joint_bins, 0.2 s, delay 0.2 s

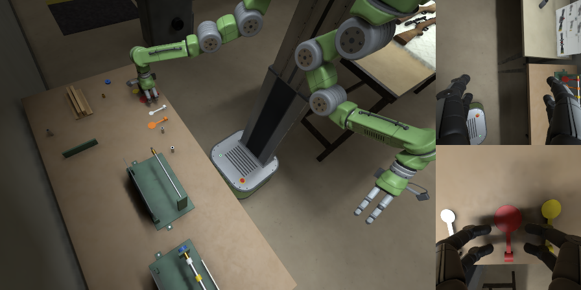R joints 30 8 41 30 28 -94 93, 485 -431 11, 0 0 -100, -8 -100 0, 50, tips 18 -33 132, 18 33 132, -18 33 132, -18 -33 132. L joints 85 -38 78 76 65 -119 138, 217 588 261, 43 27 -86, 90 -13 41, 126, tips 18 74 147, 18 -74 147, -18 -74 147, -18 74 147. Torso joints 843. Base. Camera 802 369 948, -40 -33 -86, -77 62 12

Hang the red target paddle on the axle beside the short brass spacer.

128 130 125 127 126 131 127 102 128 128 128 128 128 128 128 128 128 128 128 128 128 128 128 128 128 128 128 255 128 128 128 128 128 128 128 128 128 128 128 128 128 128 128 128
